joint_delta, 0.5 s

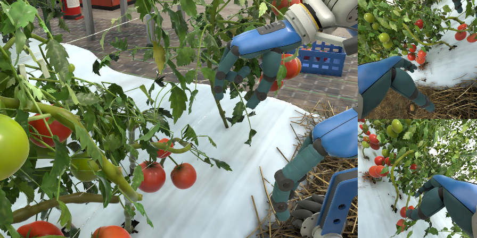R joints 2 18 -32 128 -15 -75 36, 490 -99 448, 31 0 -95, 95 3 31, 28, tips 15 14 125, 15 72 125, 6 44 74. L joints -7 7 -19 137 -7 -93 16, 417 146 439, 0 0 -100, -100 0 0, 96, tips 15 12 123, 21 -106 124, 4 -106 125. Torso joints 202. Camera 585 436 705, 0 -87 -49, -100 1 -1

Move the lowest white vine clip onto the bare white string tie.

R500442439368248735633476t500518499i501486499m500500500
